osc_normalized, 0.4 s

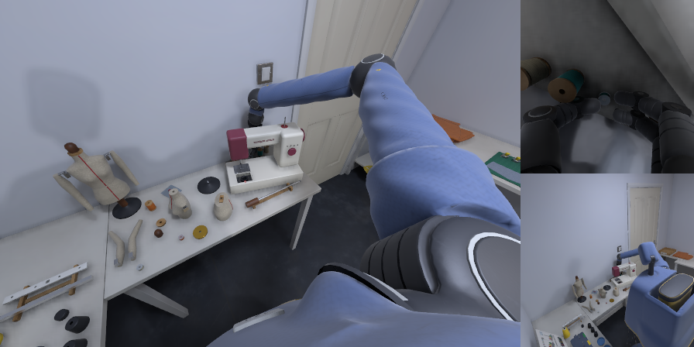R 888 -371 776, 16 8 -98, -47 88 0, 18, tips 0 -21 159, 15 19 160, -15 20 160. Base. Camera 130 -45 1431, 63 -33 -70, -46 -89 0

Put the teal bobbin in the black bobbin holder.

[0.016, -0.029, -0.045, 0.000, 0.000, 0.000, 0.76, 0.000, 0.000, 0.000, 0.000, 0.000, 0.000, 0.000, 0.000, 0.000, 0.000, 0.000, 0.000]
